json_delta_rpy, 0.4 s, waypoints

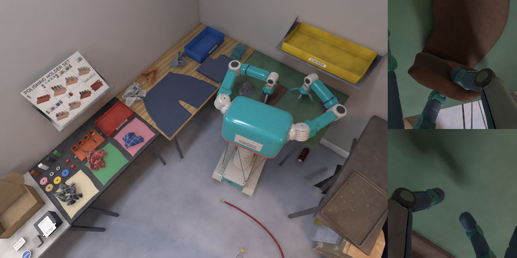R 493 -228 863, 0 -1 -100, -97 23 0, 28, tips 0 -21 123, 96 0 108, 0 21 123, -96 0 108. L 373 25 881, 0 1 -100, 21 -98 -1, 2, tips 0 6 122, 85 0 118, 0 -9 124, -76 0 121. Base. Camera -753 -31 2350, 37 27 -89, 46 -89 -8

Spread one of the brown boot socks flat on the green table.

{"right": {"position": {"x": 0.0, "y": 0.0, "z": -0.1}, "thumb": {"thumb_x": 0.0, "thumb_y": -0.7, "thumb_z": 0.2}, "index": {"index_x": -0.6, "index_y": 0.0, "index_z": 0.5}, "middle": {"middle_x": 0.0, "middle_y": 0.5, "middle_z": 0.2}, "ring": {"ring_x": -0.1, "ring_y": 0.0, "ring_z": 0.7}}, "left": {"position": {"x": 17.7, "y": -19.9, "z": -8.2}, "rotation": {"roll": -0.4, "pitch": -0.3, "yaw": 5.1}, "grip": 0.00, "thumb": {"thumb_x": 0.0, "thumb_y": -23.2, "thumb_z": -17.7}, "index": {"index_x": 0.7, "index_y": 0.0, "index_z": -0.4}, "middle": {"middle_x": 0.0, "middle_y": 35.4, "middle_z": -30.6}, "ring": {"ring_x": 0.4, "ring_y": 0.0, "ring_z": 0.2}}}
